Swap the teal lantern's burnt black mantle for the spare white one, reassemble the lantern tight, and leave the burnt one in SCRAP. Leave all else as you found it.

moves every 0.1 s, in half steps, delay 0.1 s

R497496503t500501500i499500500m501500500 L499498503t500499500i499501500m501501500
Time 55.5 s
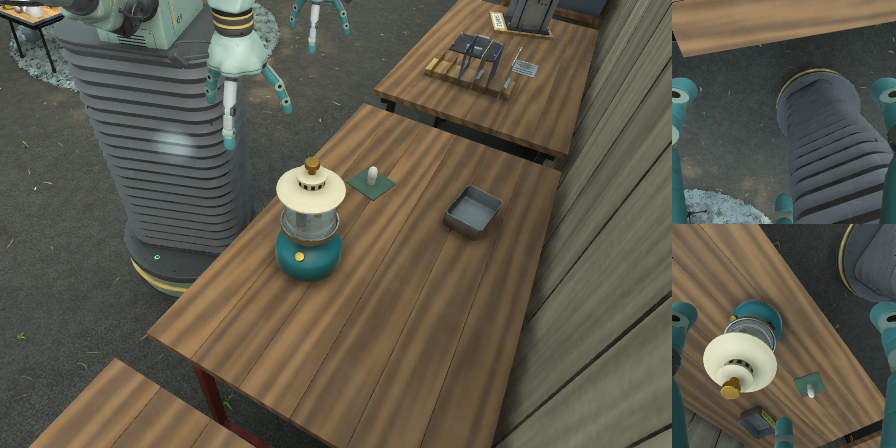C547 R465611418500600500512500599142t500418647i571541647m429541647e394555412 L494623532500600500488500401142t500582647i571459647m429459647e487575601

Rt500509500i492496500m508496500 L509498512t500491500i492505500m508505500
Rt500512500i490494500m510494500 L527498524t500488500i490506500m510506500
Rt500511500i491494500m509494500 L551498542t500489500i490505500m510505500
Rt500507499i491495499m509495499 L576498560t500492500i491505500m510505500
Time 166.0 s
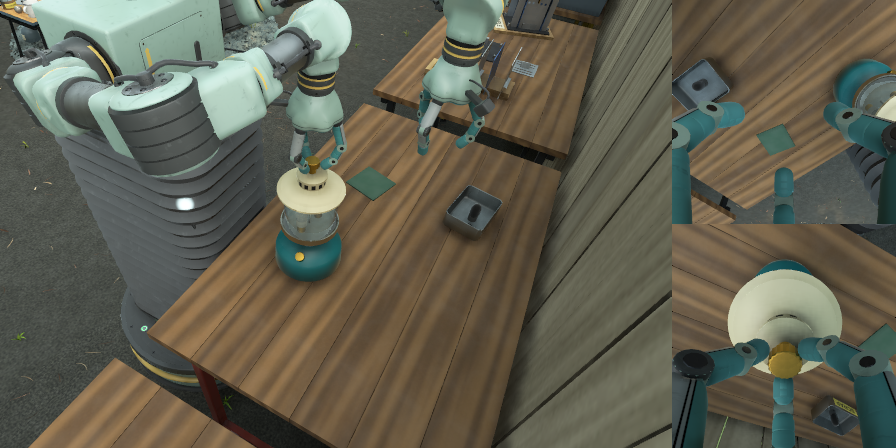C547 R496628409500600500539500592031t500477646i520511647m479511647e456570351 L552614415500600500436500423072t500544647i538478646m462478646e522565478

R498498501500344500500t500499500i501501500m499501500
R498496501500342500500i501501500
R496498501500342500500t500499500
R496496501500342500500
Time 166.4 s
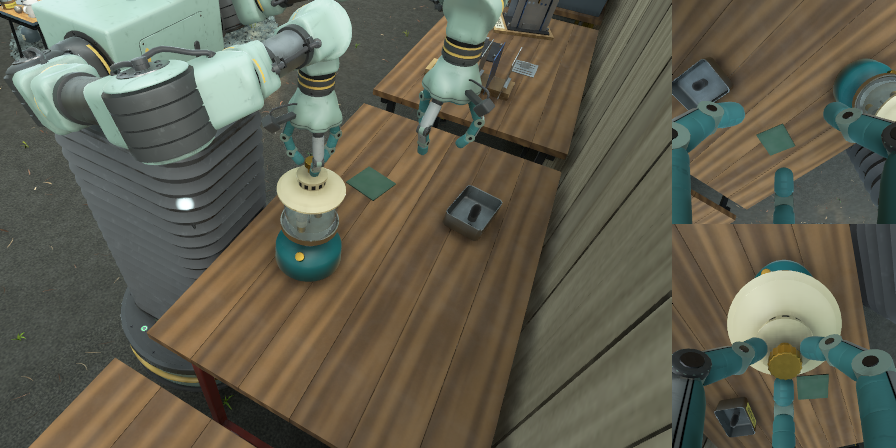C547 R496628409499600500471500596033t500476646i521512647m479512647e456567352 L552614415500600500436500423072t500544647i538478646m462478646e522565478

R496498501500342500500
R498498501500340500500
R499498503502340499500
R498498501500340500500
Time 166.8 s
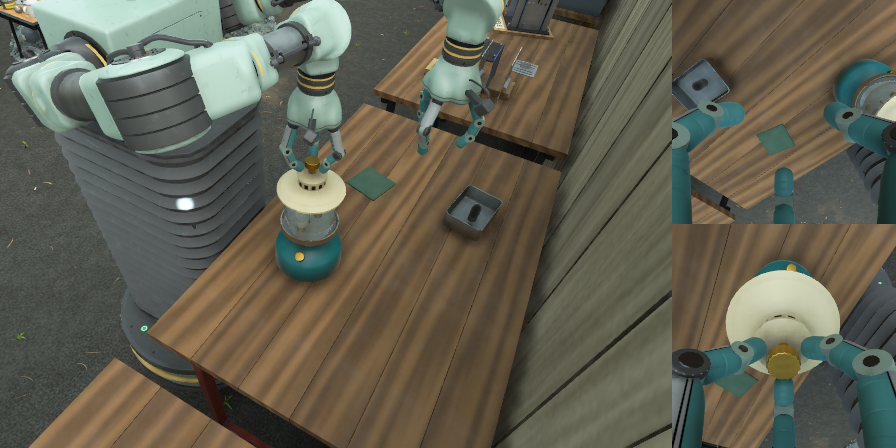C547 R496628409500600499406500535034t500475646i522512647m478512647e455564353 L552614415500600500437500423072t500544647i538478646m462478646e522565478

R498496501500342500500
R498496501500342500500
R496496501500342500500
R498498501500342500500
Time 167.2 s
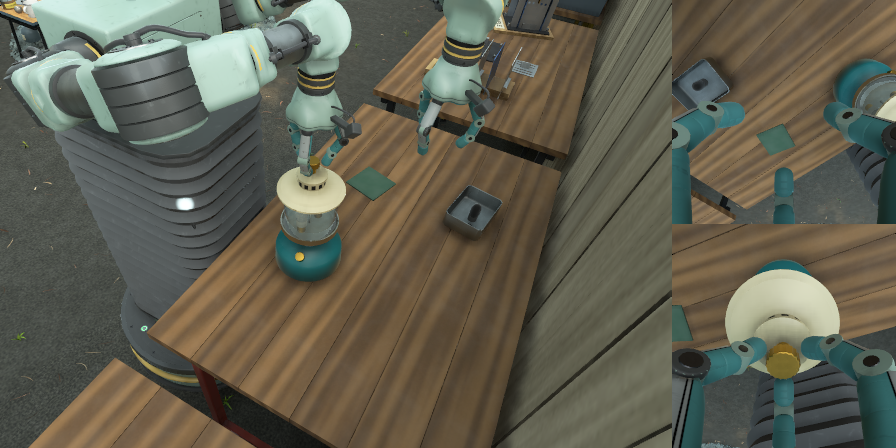C547 R496628409500600499406500466034t500475646i522512647m478512647e454562353 L552614415500600500436500423072t500544647i538478646m462478646e522565478

R498498501500340500500
R498498501500340500500
R496498501501340502500
R498496501501342502500
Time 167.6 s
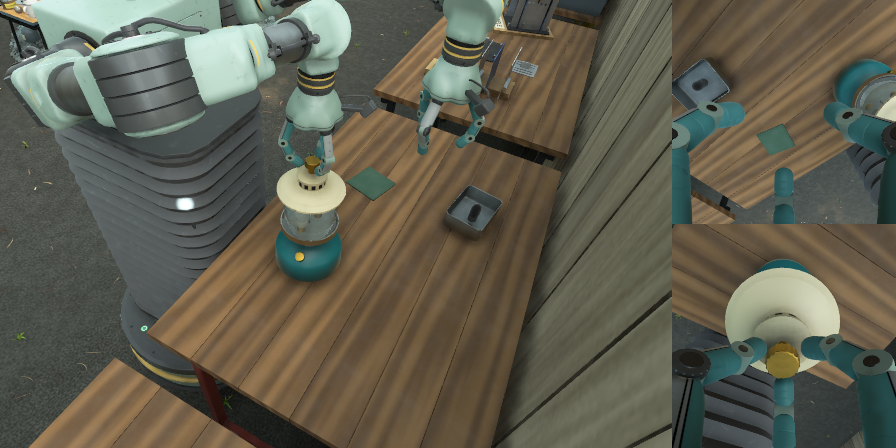C547 R496628409500600499460499408034t500475646i522512647m478512647e454561354 L552614415500600500436500423072t500544647i538478646m462478646e522565478

R498496501500342500500
R498496501500342500500
R496498501500340500500
R496498501501340502500
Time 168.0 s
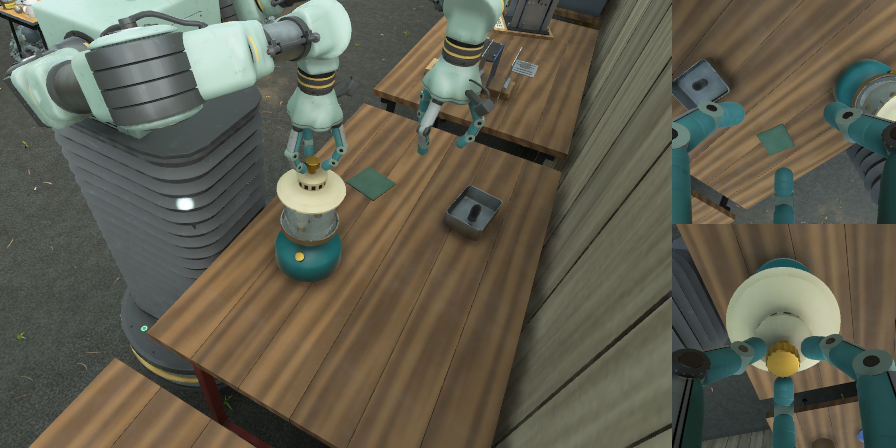C547 R496628409500600499539499408034t500475646i522512647m478512647e453559354 L552614415500600500436500423072t500544647i538478646m462478646e522565478

R498498501501340502500
R498498501500342500500
R498498501502342499500
R498498501500348500500
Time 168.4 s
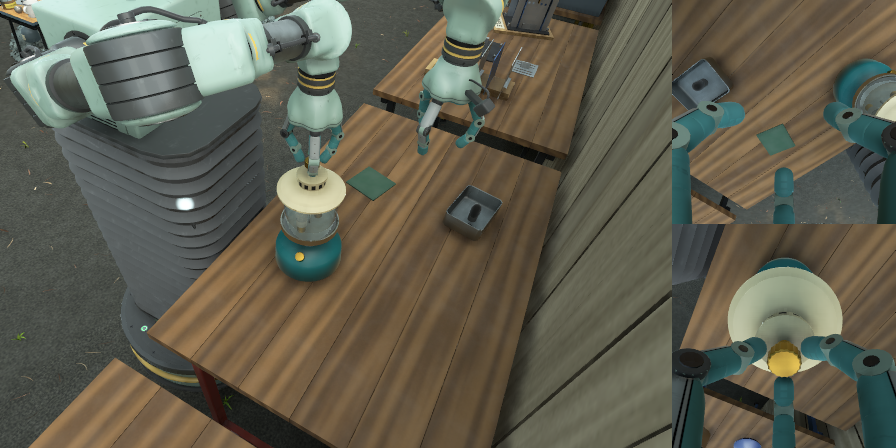C547 R496628409500600499594500465034t500475646i522512647m478512647e453558355 L552614415500600500436500423072t500544647i538478646m462478646e522565478

R498496501500386500500
R498496501500430500500
hold
hold
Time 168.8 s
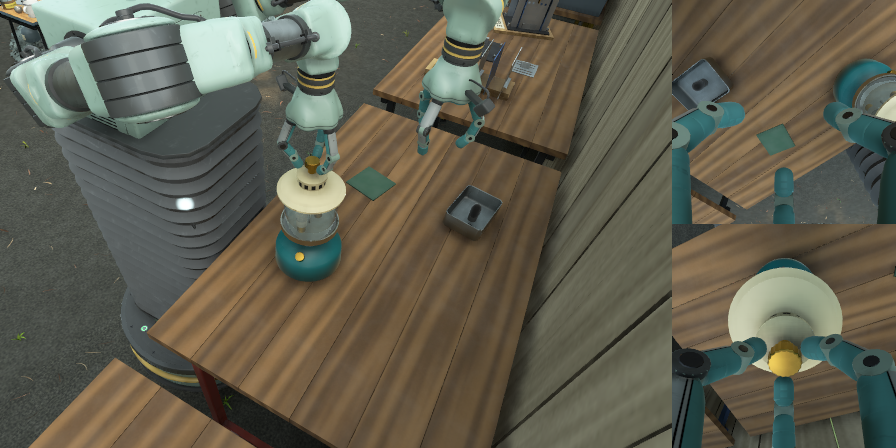C547 R496628409500600500597500523034t500475646i522512647m478512647e453558355 L552614415500600500436500423072t500544647i538478646m462478646e522565478

hold
hold
R496498501500502500500t500503500i496498500m504498500
R496498501500506500500t500504500i495498500
R496498501500514500500t500504500i495498500m505497500
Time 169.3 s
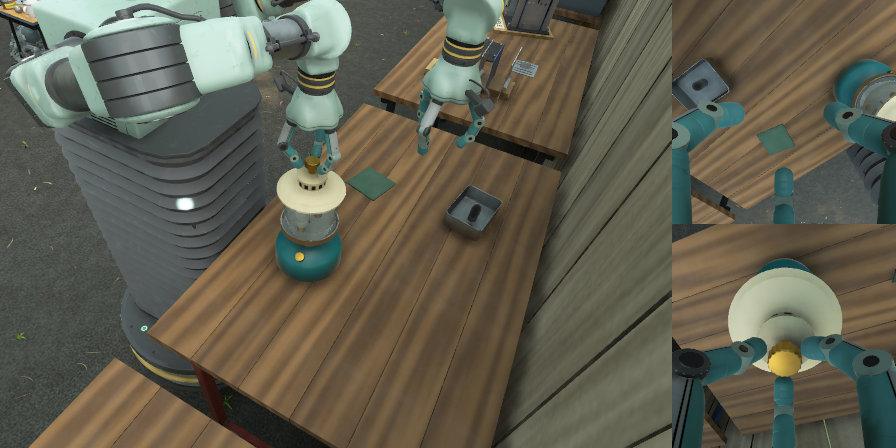C547 R496628409500600500597500525032t500476646i521512647m479512647e453558355 L552614415500600500436500423072t500544647i538478646m462478646e522565478

R498498501500526500500t500504501i495497500m505497500
R498498501500556500500t500504501i500500499m505497500
R498500501500590500500t500502500i500500499m500500499
R498500501500622500500t500505497i491496496m507495496
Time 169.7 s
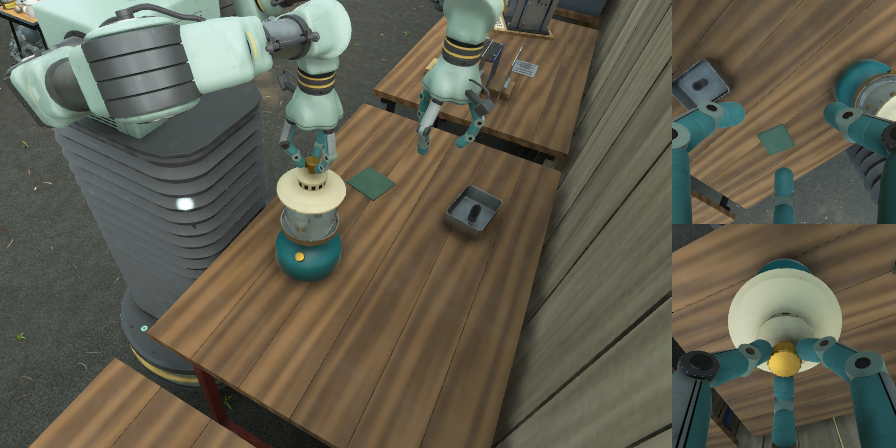C547 R496627409500600500599500514024t500480647i518510647m483510648e453558355 L552614415500600500436500423072t500544647i538478646m462478646e522565478

R499500503500644500500t500509495i485493494m511492493
R499498503500654500500i485493494m512492494
R498498501500660500500t500509496
R498498501499662498500
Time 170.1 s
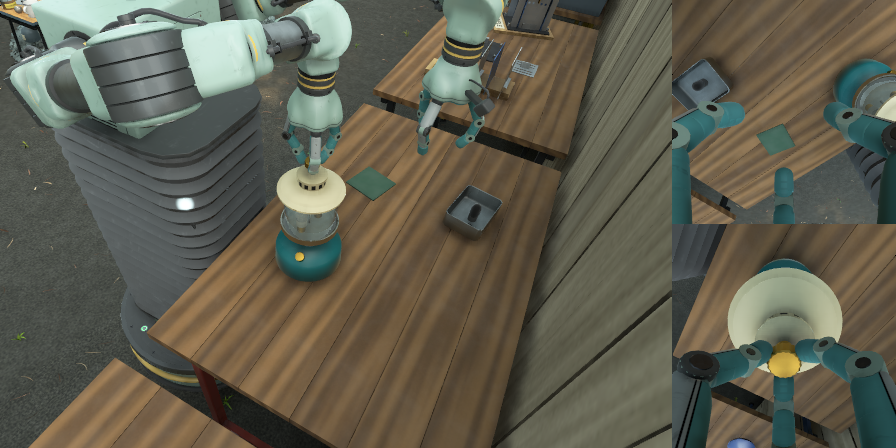C547 R496628409500600500581500442022t500481646i517509646m484509646e453559354 L552614415500600500436500423072t500544647i538478646m462478646e522565478

R498498501497662499500t500510495i486493493m514493493
R498498501498662501500t500511495i485493493
R498498501500662500500t500513494i483492492m516492492
R498498501500662500500i483492491
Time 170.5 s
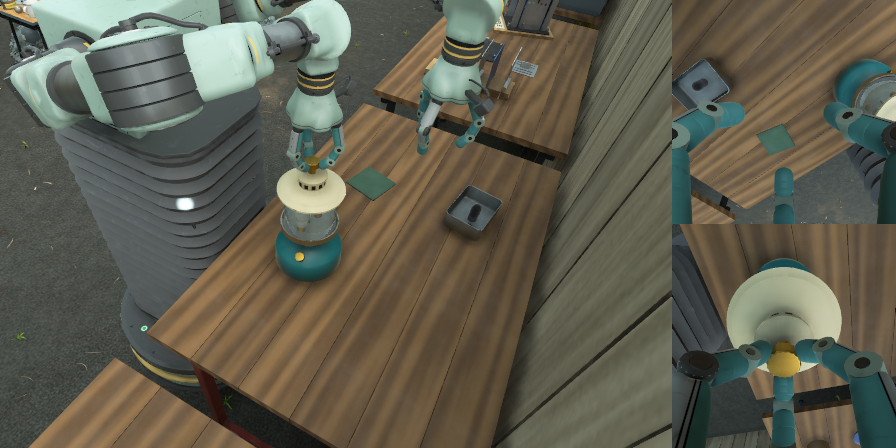C547 R496628409500600500512500401022t500481646i517509647m484509646e454560354 L552614415500600500436500423072t500544647i538478646m462478646e522565478

R498496501499662498500i483491491m517491491
R498496501500662500500
R498498501500662500500
R498498501500664500500
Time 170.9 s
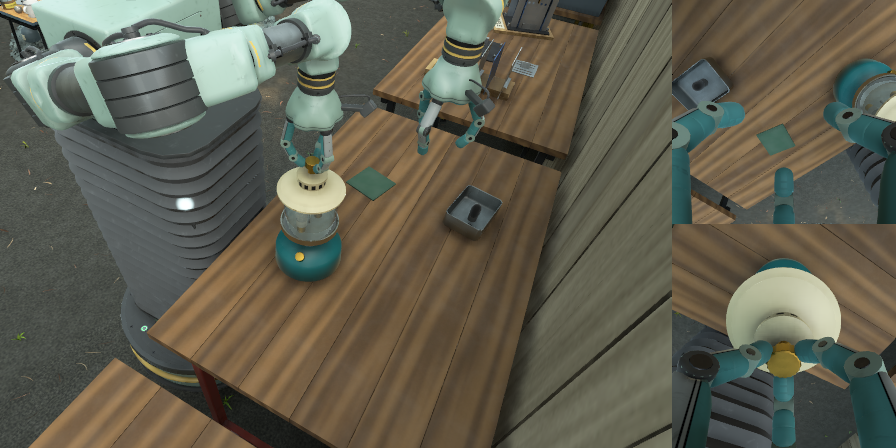C547 R496628409500600500444500417021t500481646i517509646m484509646e454561354 L552614415500600500436500423072t500544647i538478646m462478646e522565478

R498498501500664500500
R498498501498664501500
R497498499498662501500
R497498499498662501500
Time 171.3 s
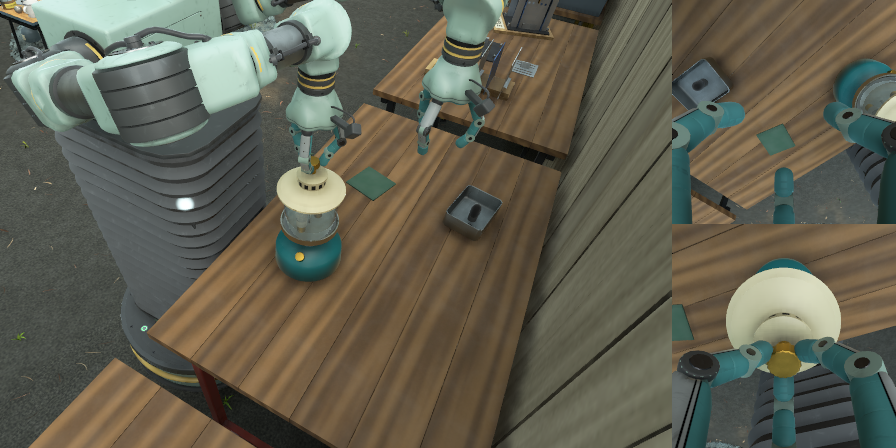C547 R496628409500600500400500496021t500481646i517509646m484509646e455564353 L552614415500600500436500423072t500544647i538478646m462478646e522565478

R497498499499662498500
R497496499499662498500
R497496499499662498500
R497498499500662500500
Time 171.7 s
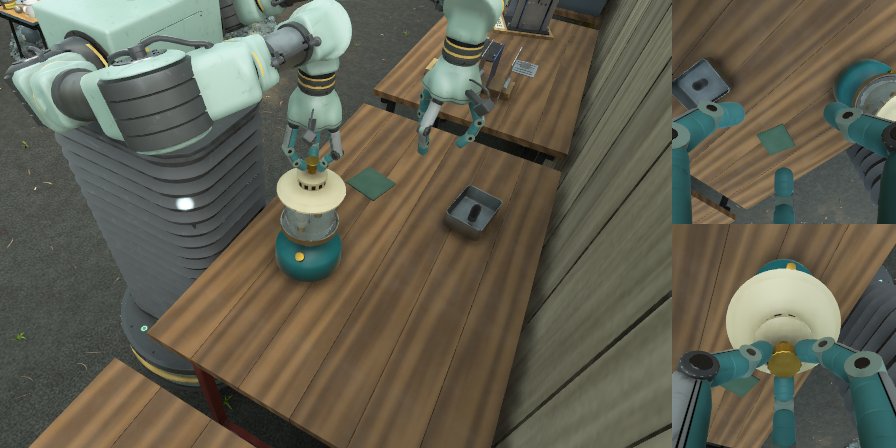C547 R496628409500600500423500563021t500481646i517509646m484509646e455565353 L552614415500600500436500423072t500544647i538478646m462478646e522565478

R497498499500662500500
R496498501500662500500
R496496501500662500500
R496498501500664500500
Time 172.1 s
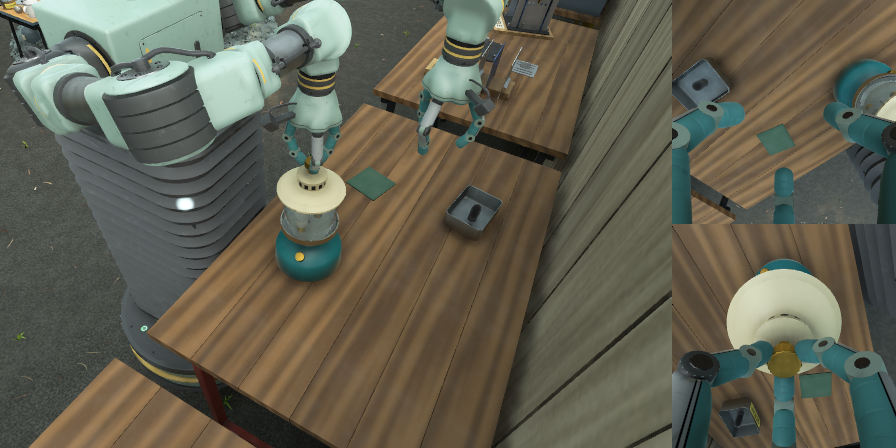C547 R496628409500600500505500600021t500481646i517509647m484509646e456569352 L552614415500600500436500423072t500544647i538478646m462478646e522565478

R496498501500656500500
R496498501500618500500
Ri482492491m516490491
hold
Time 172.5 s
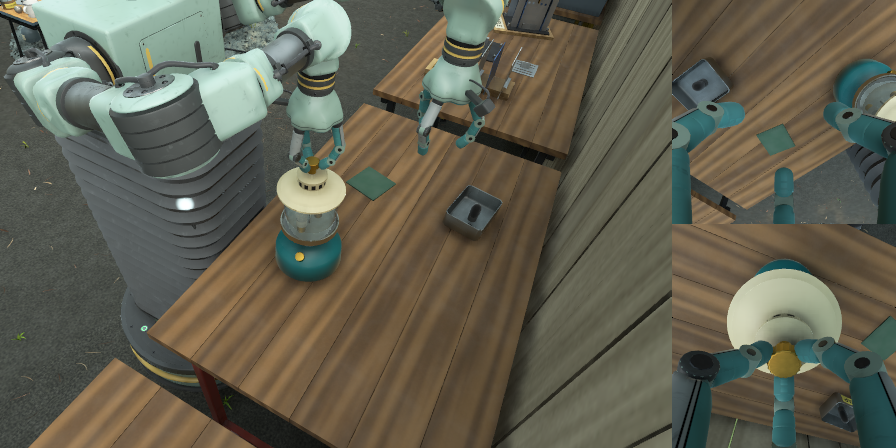C547 R496628409500600500571500570021t500481646i517509646m484509646e457572351 L552614415500600500436500423072t500544647i538478646m462478646e522565478

hold
hold
hold
R498496501498498501500t500510496i487494494m513493494
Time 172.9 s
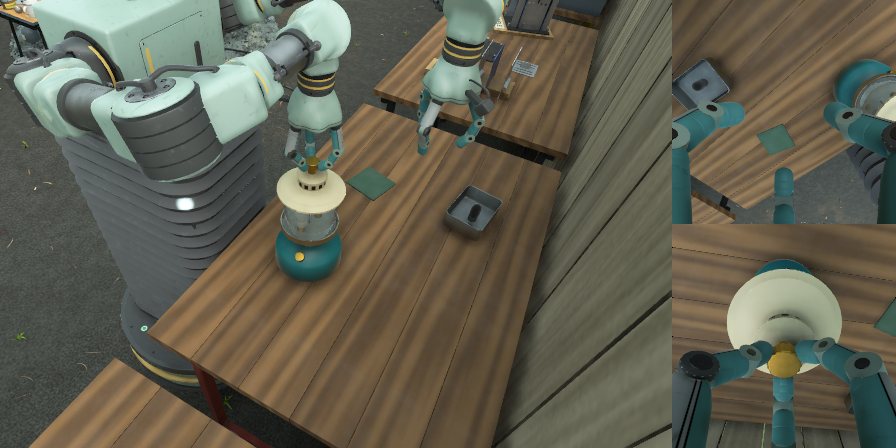C547 R496628409500600500577500564021t500481646i516509646m484509646e457572351 L552614415500600500436500423072t500544647i538478646m462478646e522565478

R498496501498494501500t500503498i495498498m504498498
R498496501500476500500t500499500i501500500m499500500
R496498501500454500500t500498500i502501500m498501500
R496498500500418500500t500497500i503501500m498502500
R496498500500386500500t500496500i503502500m497502500
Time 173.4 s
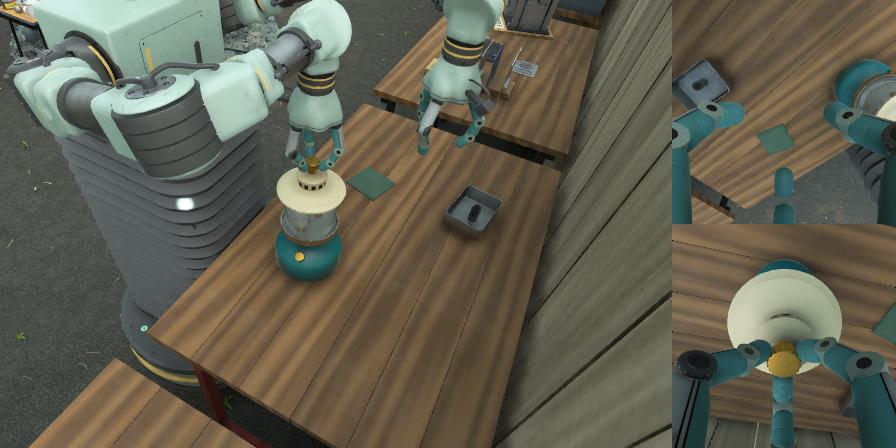C547 R496628409500600500571500571025t500479646i518510647m482509647e457571351 L552614415500600500437500423072t500544647i538478646m462478646e522565478

R498498501500362500500t500497500m498502500
R498498501500350500500i502501500m498502500
R498496501500344500500
R498498501500342500500t500499500
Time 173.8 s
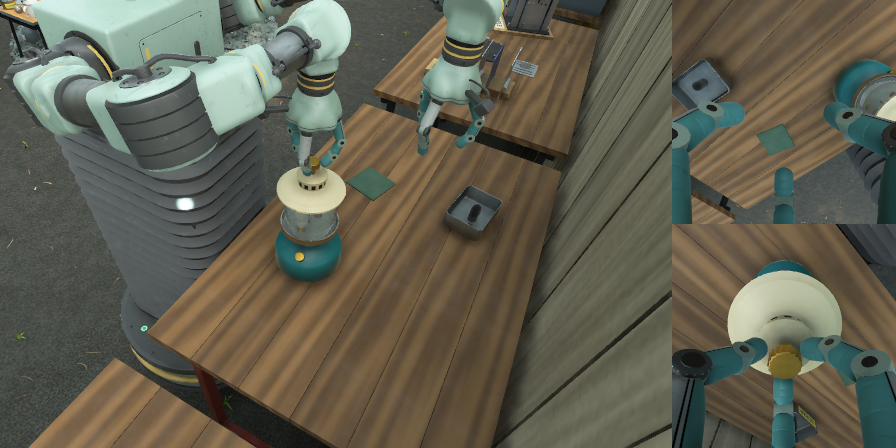C547 R496628409500600500507500600033t500476646i521512647m479512647e456568352 L552614415500600500436500423072t500544647i538478646m462478646e522565478

R498498501500342500500
R498498501500342500500
R498498501500342500500
R496496501500342500500
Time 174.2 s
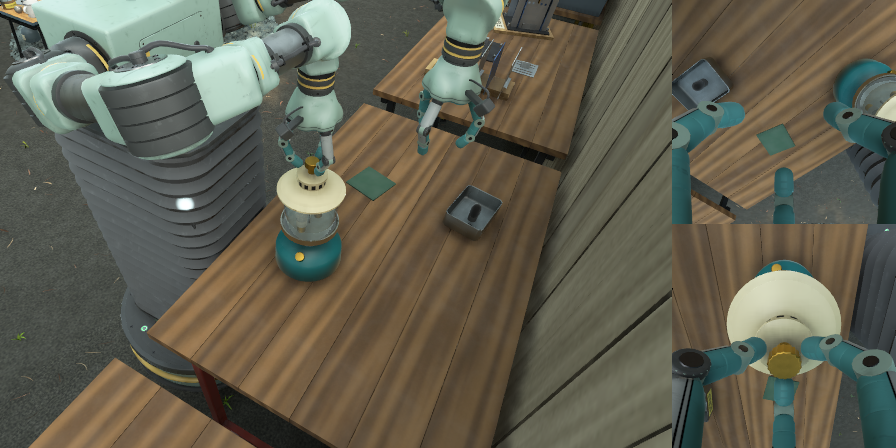C547 R496628409500600500440500580034t500475646i522512647m479512647e455566352 L552614415500600500436500423072t500544647i538478646m462478646e522565478

R498496501500342500500
R496498501500344500500
R498498501500344500500
R498498501500342500500
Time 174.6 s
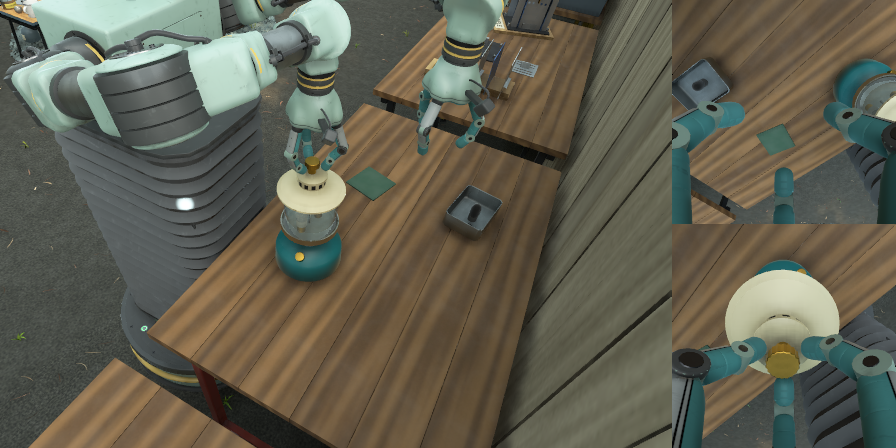C547 R496628409500600499401500513034t500475646i522512647m479512647e454563353 L552614415500600500436500423072t500544647i538478646m462478646e522565478

R498498501501342502500
R498498501501342502500
R498498501500342500500
R496498501500342500500
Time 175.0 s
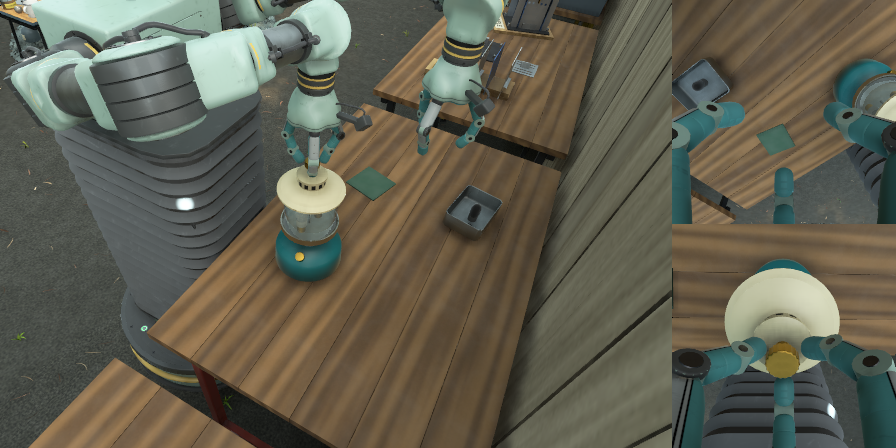C547 R496628409500600500422499437034t500475646i522512647m479512647e454561354 L552614415500600500436500423072t500544647i538478646m462478646e522565478

R496496501500342500500
R498496501500342500500
R498496501500342500500
R498498501501344502500
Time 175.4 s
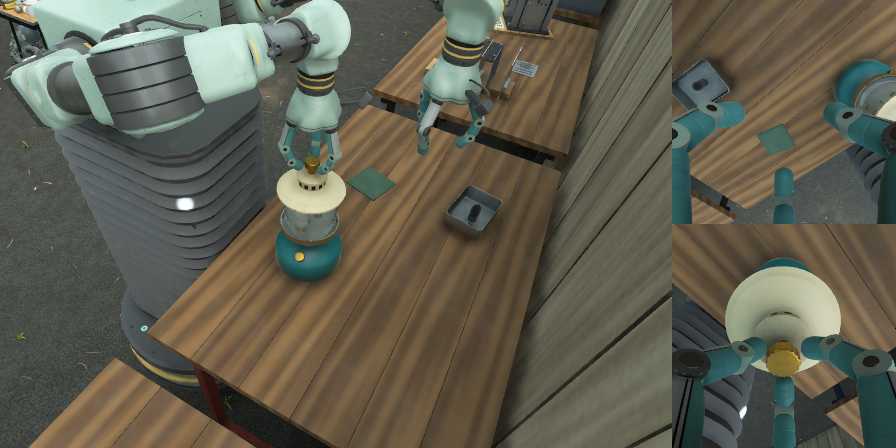C547 R496628409500600499491499400034t500475646i522512647m479512647e453560354 L552614415500600500436500423072t500544647i538478646m462478646e522565478

R498498501501344502500
R498498501501344502500
R498498501502342499500
R498498501502342499500
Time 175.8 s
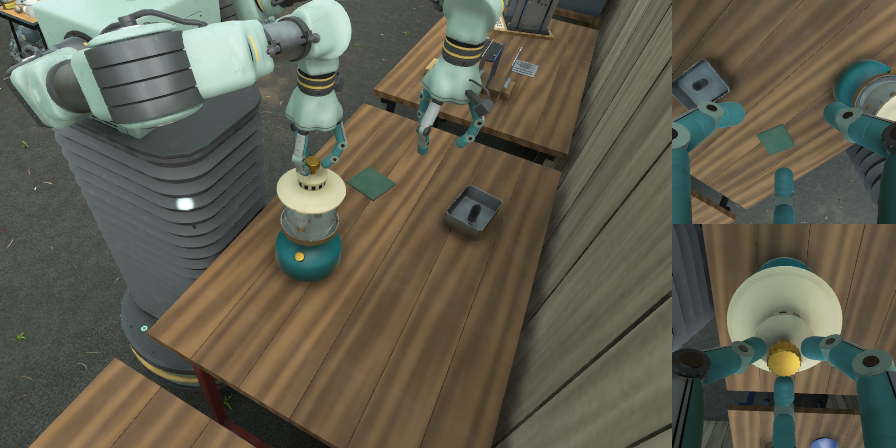C547 R496628409499600499565500424034t500475646i522512647m479512647e453559355 L552614415500600500436500423072t500544647i538478646m462478646e522565478

R496498501500342500500
R496498501500350500500
R496498501500386500500
hold
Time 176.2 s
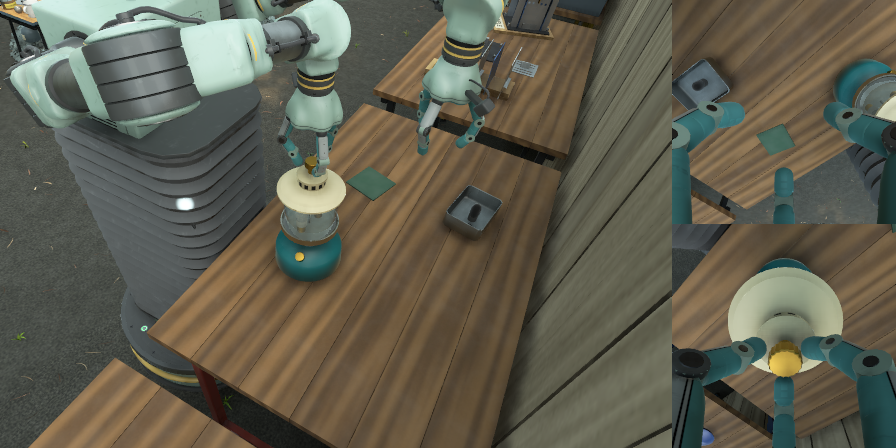C547 R496628409500600500600500503034t500475646i522512647m479512647e453558355 L552614415500600500436500423072t500544647i538478646m462478646e522565478

hold
R498496501
hold
hold
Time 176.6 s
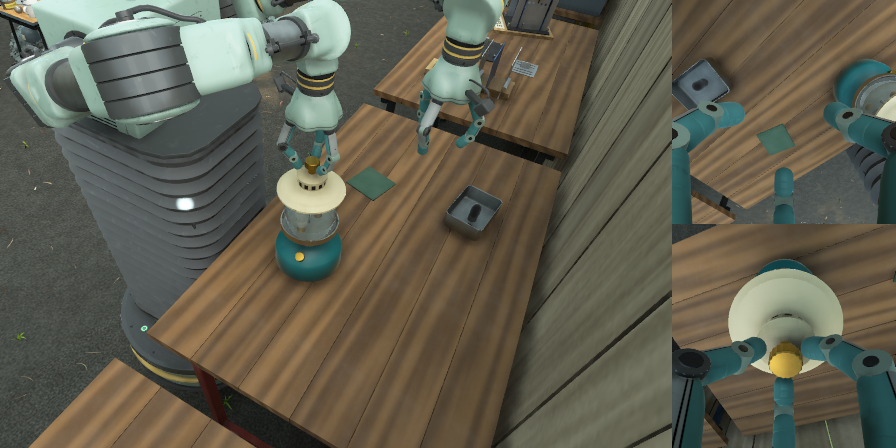C547 R496628409500600500597500524034t500475646i522512647m479512647e453558355 L552614415500600500436500423072t500544647i538478646m462478646e522565478

hold
R499498503500502500500t500504500i496498500m504498500
R498498501500506500500t500505500i495497500m505497500
R498498501500512500500t500505500i495497500m505497500
R498498501500526500500t500505500i495497499m505497499
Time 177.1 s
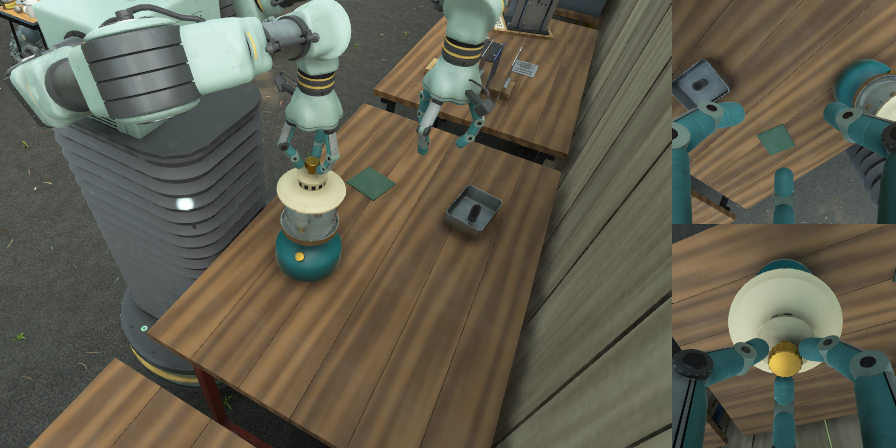C547 R496628409500600500597500524028t500478646i519511647m481511647e453558355 L552614415500600500436500423072t500544647i538478646m462478646e522565478

R498498501500556500500t500505500i499500499m501499499
R498498501500590500500t500502499i495498498m504497498
R498498501500622500500t500507497i488494495m510493495
R498498501499642498500t500511494i482491491m516490492
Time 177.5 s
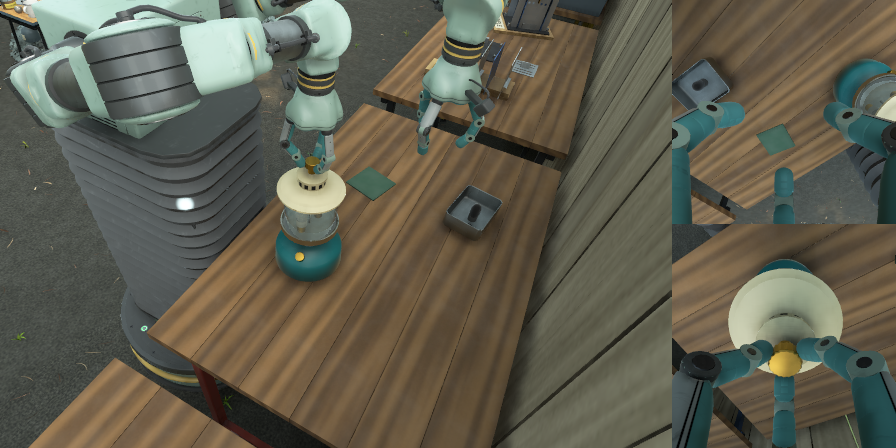C547 R496628409500600500600500495023t500481647i518510647m483510647e453558355 L552614415500600500436500423072t500544647i538478646m462478646e522565478

R498498501498654501500t500512494i481491490m517490491
R498498501498660501500m516491491
R498498501500662500500t500508496i486494494m511494495
R498498501499662498500t500509496i485494493m512494494
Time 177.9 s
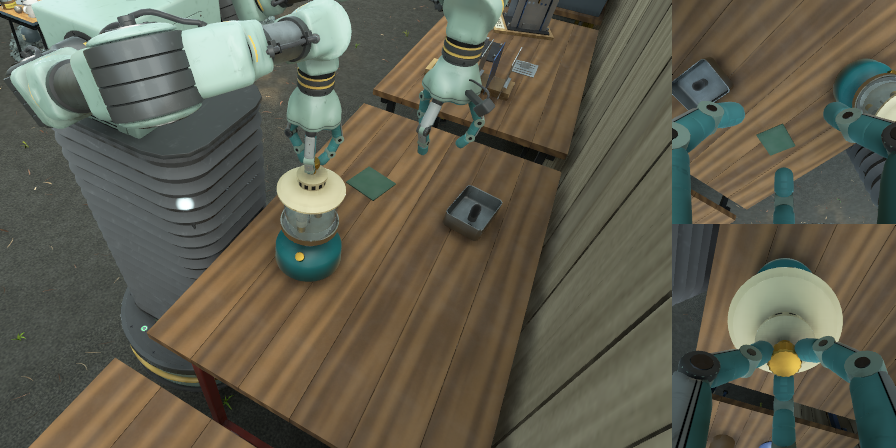C547 R496628409499600500575500434021t500481646i517509647m485509646e453559355 L552614415500600500436500423072t500544647i538478646m462478646e522565478

R498498501499662498500t500509496i486495494m511494495
R498498501499662498500m512494494
R498498501500664500500t500511495i484493492m514493493
R498498501500664500500t500509496i486494494m512494494
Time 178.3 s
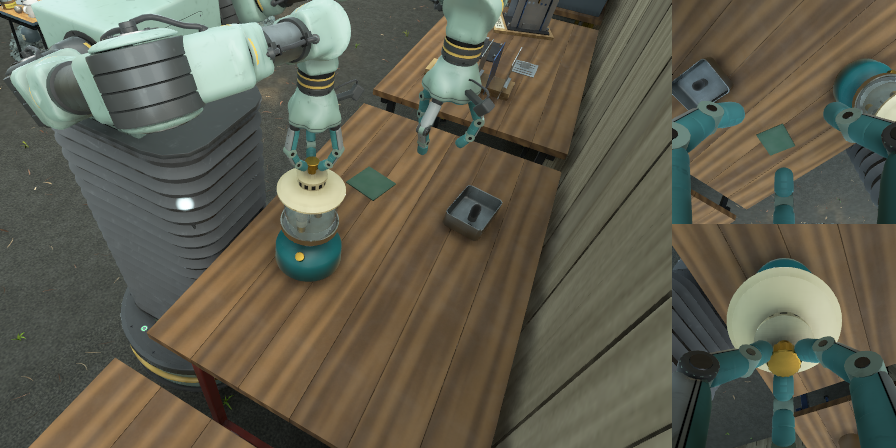C547 R496628409500600500502500400022t500481646i517509647m484509646e454560354 L552614415500600500436500423072t500544647i538478646m462478646e522565478

R498498501500662500500t500511495i484493492m514493493
R497498499500662500500t500509496i486494494m512494494
R497498499500662500500t500511495i484493492m514493493
R497498499498662501500t500512494i483492491m516492492
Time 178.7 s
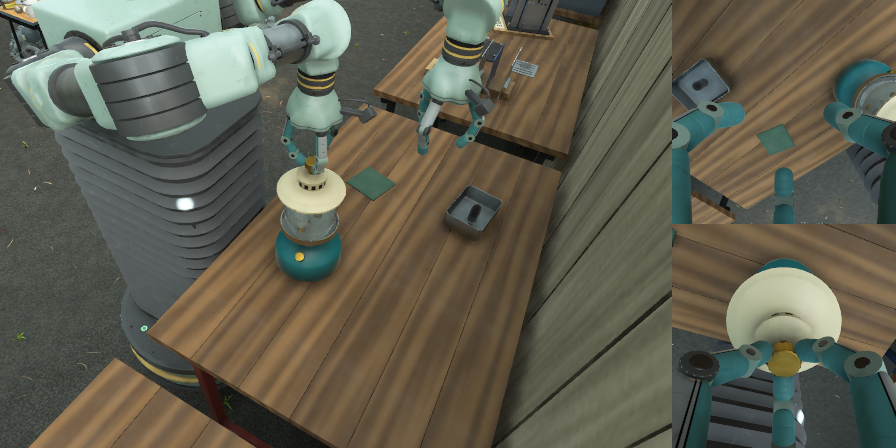C547 R496628409500600500428500431022t500481646i517509647m484509646e454562353 L552614415500600500436500423072t500544647i538478646m462478646e522565478

R497498499498662501500t500513494i482492491m516492491
R497498499498662501500
R497498499500664500500
R497498499499664498500
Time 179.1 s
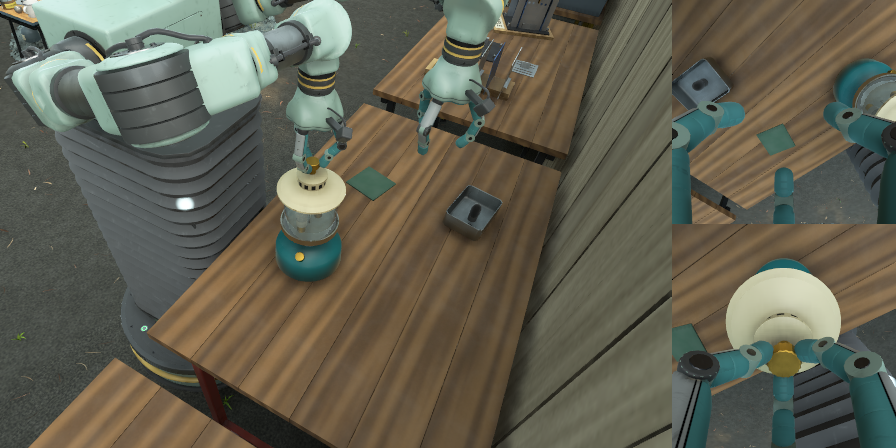C547 R496628409500600500400500506021t500481646i517509647m484509646e455563353 L552614415500600500436500423072t500544647i538478646m462478646e522565478

R496498500499664498500
R496498500498662501500
R496498500500662500500
R496498500500662500500
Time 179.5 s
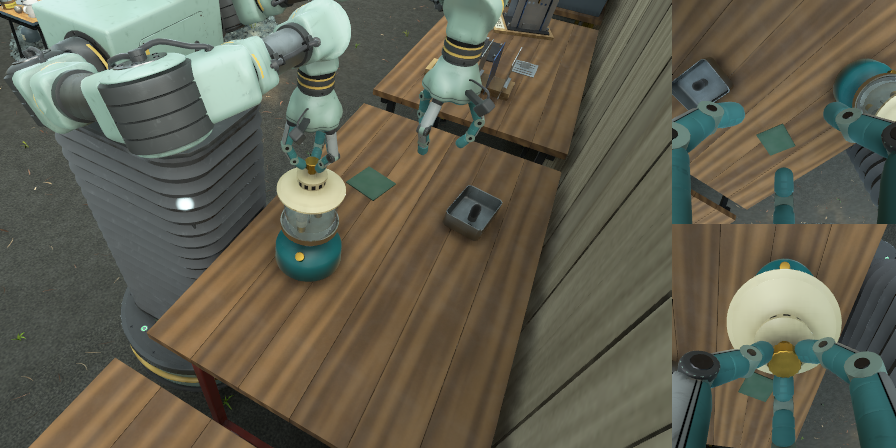C547 R496628409500600500446500584021t500482646i517509647m484509646e455566352 L552614415500600500436500423072t500544647i538478646m462478646e522565478

R496498500500662500500
R496498500500662500500
R496498501500662500500
R496498501500656500500
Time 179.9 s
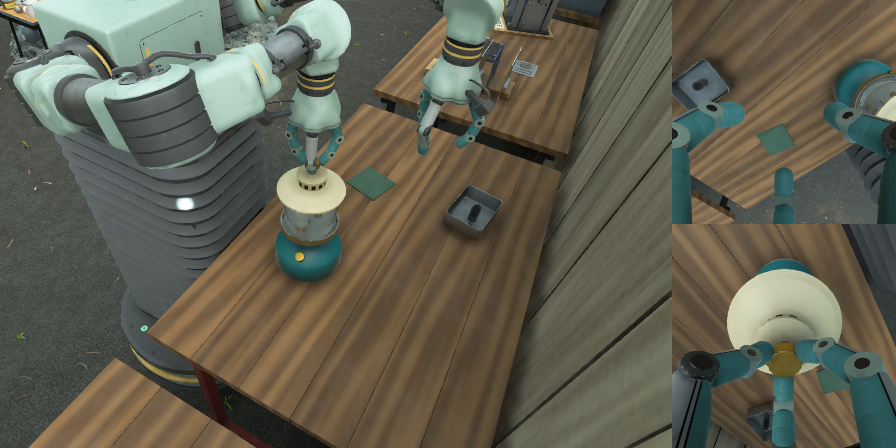C547 R496628409500600500525500597021t500482646i517509647m484509646e456570351 L552614415500600500436500423072t500544647i538478646m462478646e522565478

R496498501500616500500
R496498501500572500500
Rt500508497i487494494m512495495
hold
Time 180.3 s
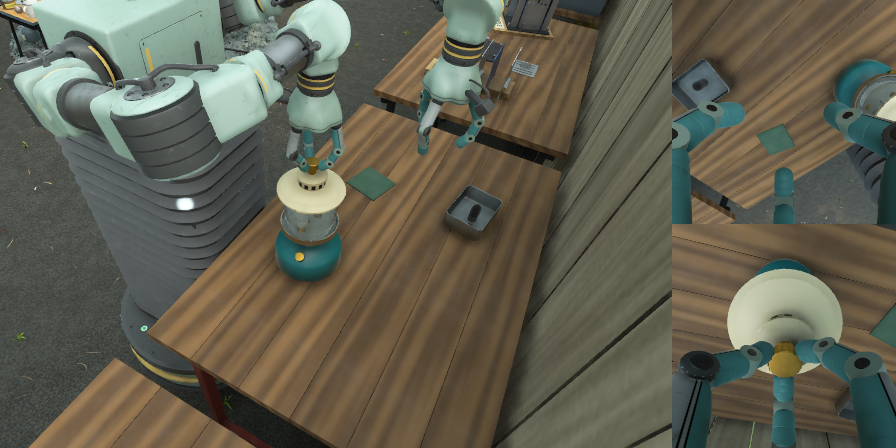C547 R496628409500600500573500568021t500482646i517509647m484509646e457572351 L552614415500600500436500423072t500544647i538478646m462478646e522565478

Rt500508496
hold
Rt500506497i490495496m509496496
R498498501500498500500t500502500i497498499m503499499
R498498501500492500500t500499500i501500500m499500500
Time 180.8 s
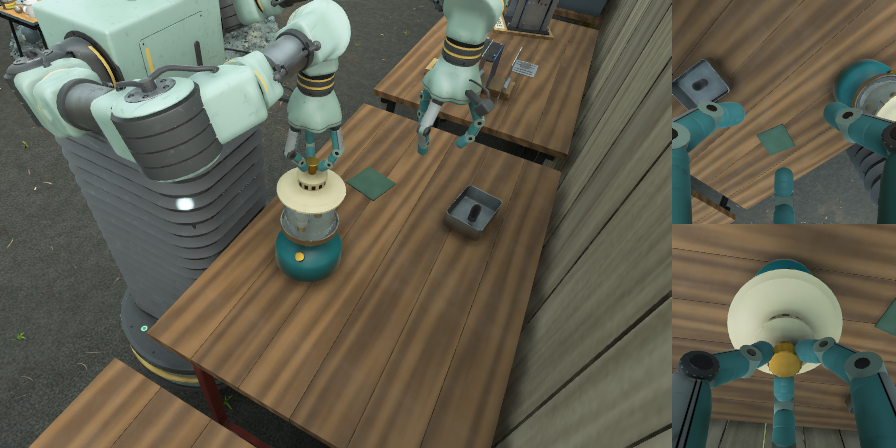C547 R496628409500600500577500564022t500481646i517509647m484510647e457572351 L552614415500600500436500423072t500544647i538478646m462478646e522565478

R498498501500476500500t500498500i502501500m498501500
R498498501500452500500t500497500i502502500m497502500
R498498501500418500500t500496500i503502500m497502500
R498498501500384500500t500496500m497502500
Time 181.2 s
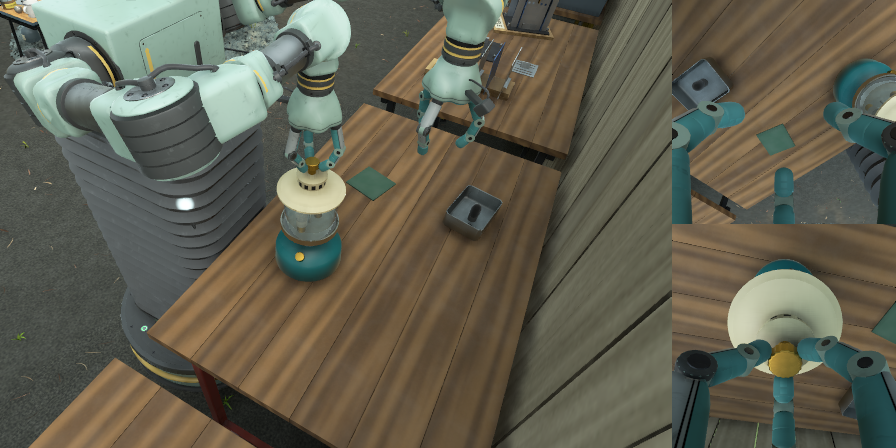C547 R496628409500600500571500571027t500479646i519511647m481511647e457572351 L552614415500600500436500423072t500544647i538478646m462478646e522565478

R498498501500362500500i502501499
R498498501500350500500
R499496503500346500500
R499496503500344500500
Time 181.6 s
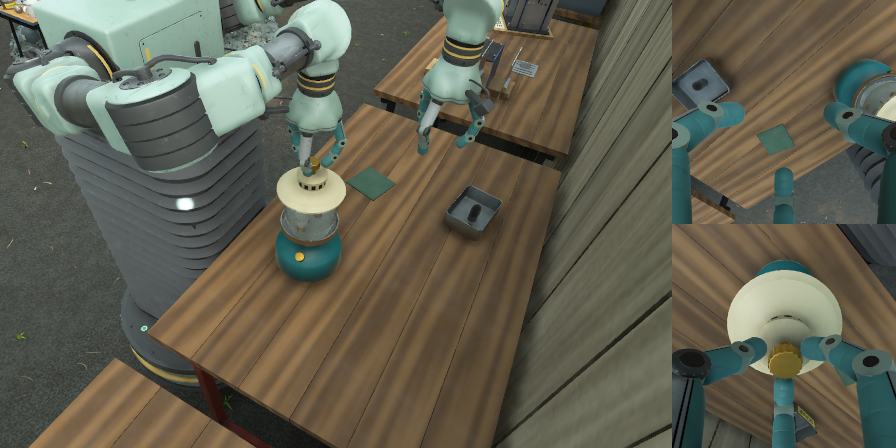C547 R496628409500600500516500599033t500475646i521512647m478512647e456569352 L552614415500600500436500423072t500544647i538478646m462478646e522565478

R497498503500342500500
R498498501500342500500
R498498501500342500500
R498498501500342500500
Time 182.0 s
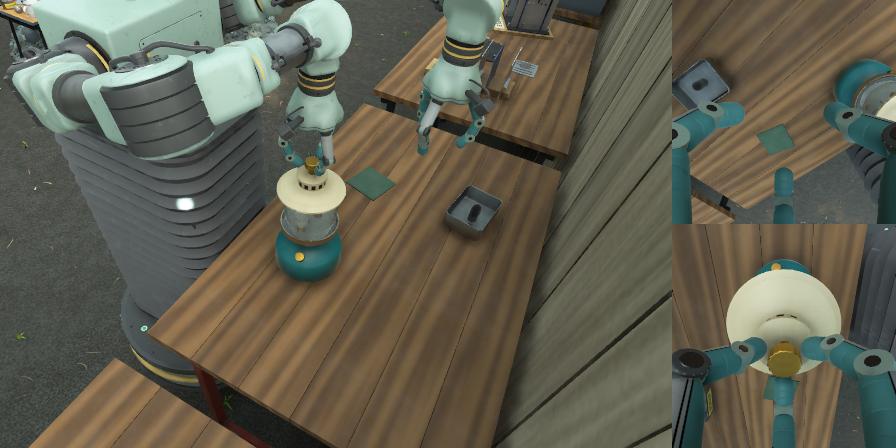C547 R496628409500600500441500580034t500475646i522512646m478512647e455566352 L552614415500600500436500423072t500544647i538478646m462478646e522565478

R498496501500342500500
R496498501500342500500
R496498501502342499500
R498498501502342499500
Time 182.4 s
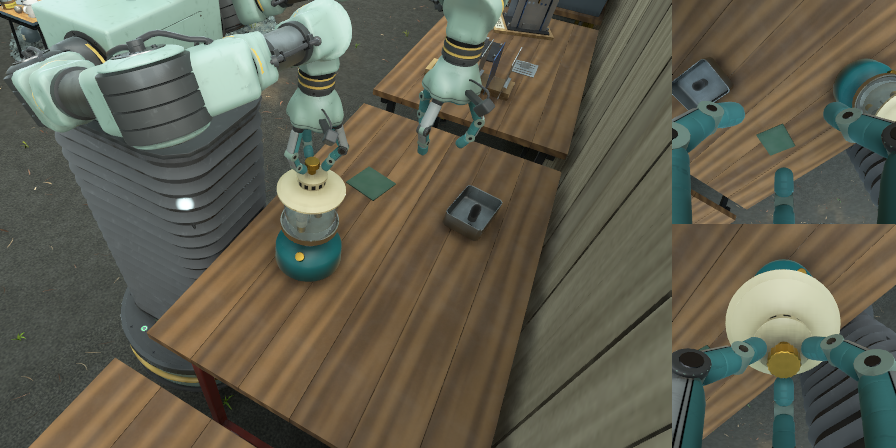C547 R496628409500600499401500513034t500475646i522512646m478512647e455563353 L552614415500600500436500423072t500544647i538478646m462478646e522565478

R497498499500342500500
R498496501500342500500
R498496501500342500500
R496498501500342500500
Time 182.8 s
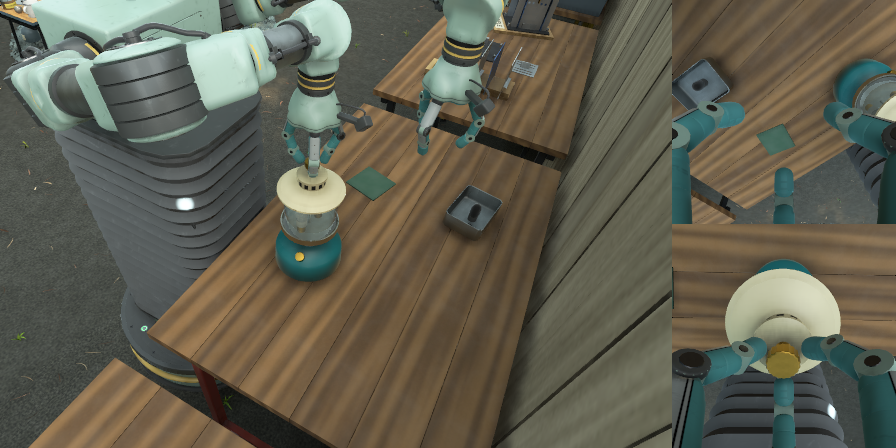C547 R496628409500600500429500430034t500475646i522512646m478512647e454561354 L552614415500600500436500423072t500544647i538478646m462478646e522565478

R498498501500344500500
R498498501500342500500
R498498501500342500500
R498498501500342500500
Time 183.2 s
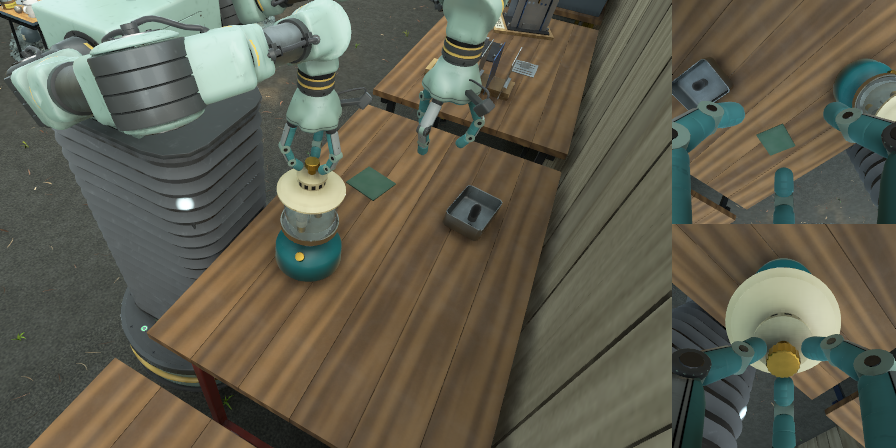C547 R496628409500600500501500400034t500475646i522512646m478512647e453560354 L552614415500600500436500423072t500544647i538478646m462478646e522565478

R496498501501342502500
R496498501501342502500
R498498501500342500500
R498498501500342500500
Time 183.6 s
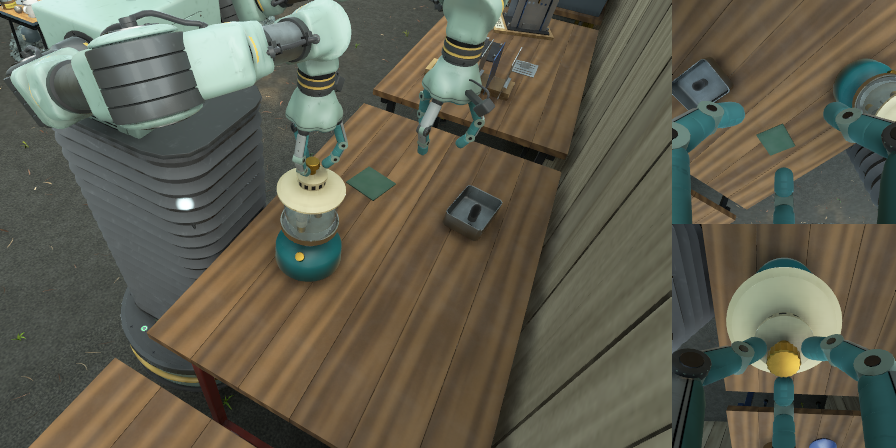C547 R496628409500600500566500425034t500475646i522512646m478512647e453559355 L552614415500600500436500423072t500544647i538478646m462478646e522565478

R498496501500344500500
R498496501500350500500
R498496501500388500500
R498498501500430500500
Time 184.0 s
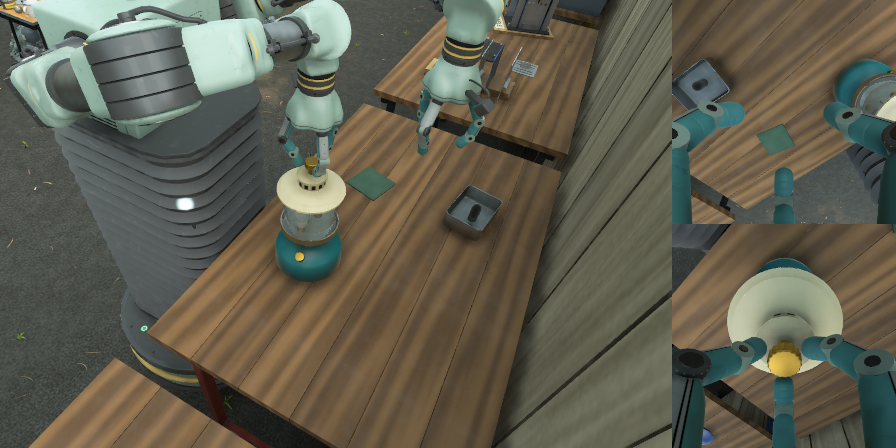C547 R496628409500600500600500495034t500475646i522512646m478512647e453558355 L552614415500600500436500423072t500544647i538478646m462478646e522565478

hold
hold
hold
hold
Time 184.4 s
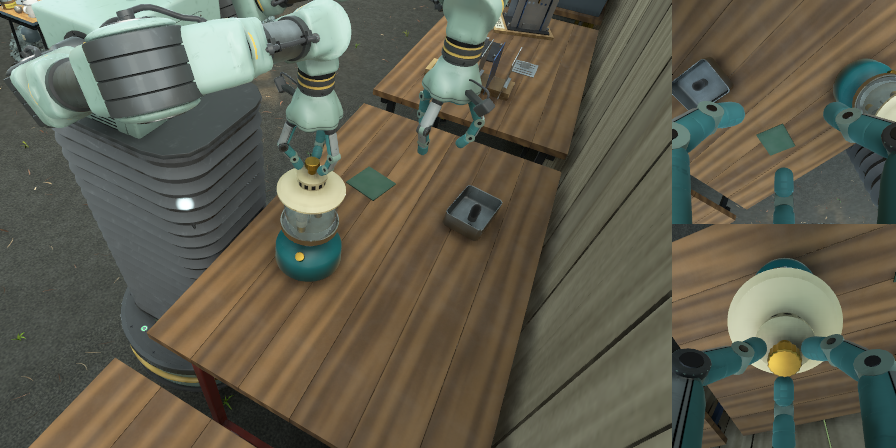C547 R496628409500600500597500525034t500475646i522512646m478512647e453558355 L552614415500600500436500423072t500544647i538478646m462478646e522565478

R496498501500504500500t500504500i497498500m504498499
R496498501500506500500t500505500i496498500m505497499
R496498501500514500500i496498500m505497500
R498498501500526500500t500505500i496498500m504498500
